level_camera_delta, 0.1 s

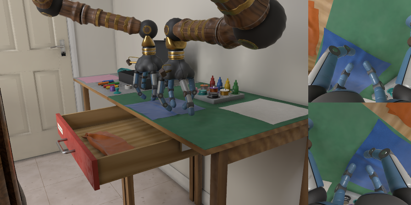R 78 283 994, 0 100 0, -26 0 96, 159, tips 0 -139 160, 30 0 179, 0 40 179, -29 0 179. L -25 279 1177, 0 100 0, -27 0 96, 160, tips 0 139 160, 30 0 179, 0 -40 179, -29 0 179. Base. Camera 1134, -1 26 97, 100 3 0

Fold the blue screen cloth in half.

R500502500500500500501t500500499i500500500m500500501r500500500 L500500500500500500501t500500500i500500500m500500500r500500500 B500500500
